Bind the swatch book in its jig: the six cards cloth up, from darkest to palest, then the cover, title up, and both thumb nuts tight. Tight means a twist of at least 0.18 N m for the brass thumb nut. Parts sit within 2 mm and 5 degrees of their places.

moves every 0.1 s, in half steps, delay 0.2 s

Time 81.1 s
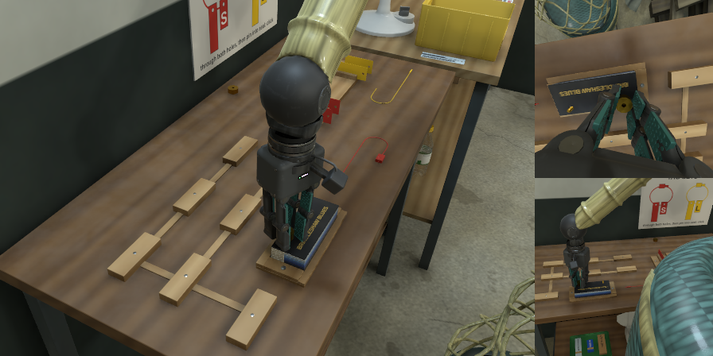C537 R507627387500600500414500449022e563496464

R500502500503616500500e520456423
R500502500503580500500
R500502500501534501500
hold
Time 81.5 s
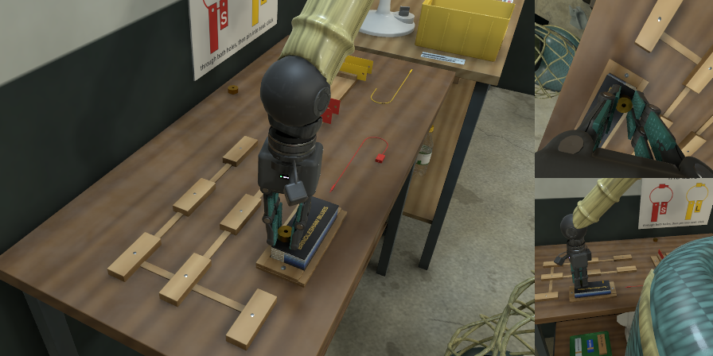C537 R507627387500600500409500542022e568485446

hold
R499502501500498500514
hold
hold
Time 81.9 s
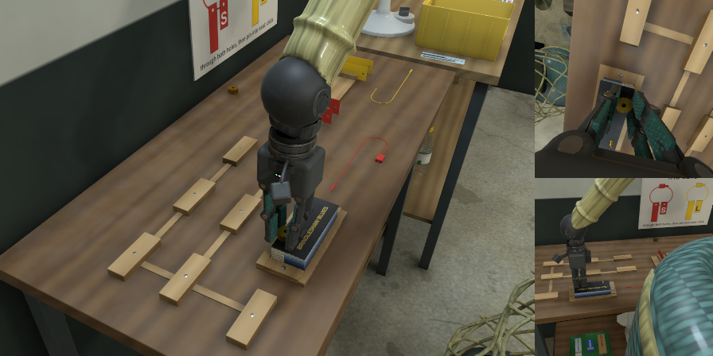C537 R507627387499600500413499549022e569484445

R501498499
R501498499500484500500
R501500499500440500500e488520539
R500500500500400500500e480538566
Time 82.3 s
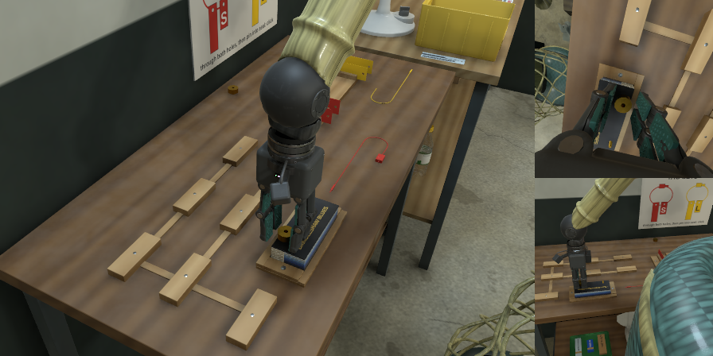C537 R507627387499600500413500549036e569484445

R499500501500386500500e479548576
R500500500500384500500e479554573
R501500499500386500500e482554565
R501500499500386500500e483554560
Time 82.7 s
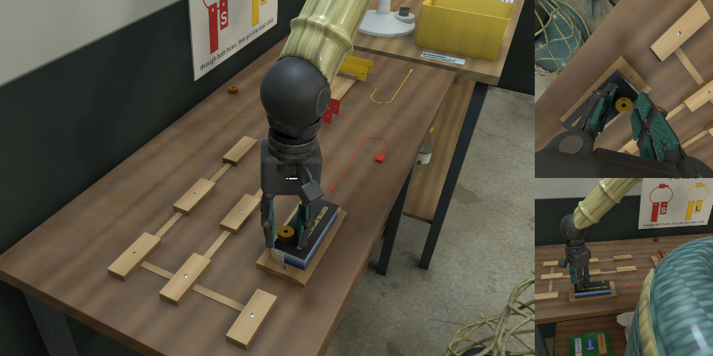C537 R507627387499600500403499476036e564494461

R500500500500388500500
R500502500500390500500e486550546
R501502499500392500500e488552545
R500500500500394500500e489548538
